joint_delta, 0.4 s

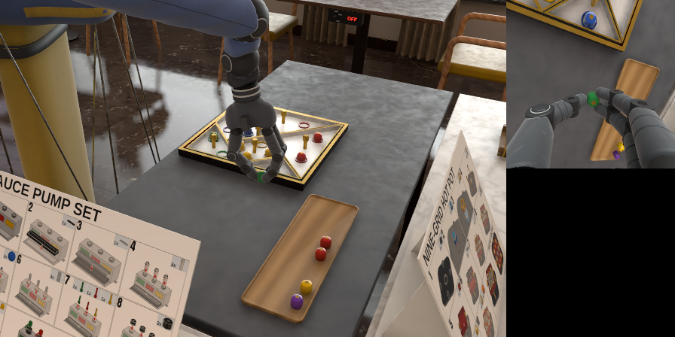R joints 78 76 -104 120 -64 -26 142, 571 -501 102, 18 -8 -98, 96 -18 19, 12, tips 0 -17 176, 15 18 178, -15 17 178. Torso joints 831. Base. Camera 589 -1496 737, -3 85 -53, 100 5 2

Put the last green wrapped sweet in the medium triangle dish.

R472453480622496378552488t500507497i500495498m500496498 B500500500
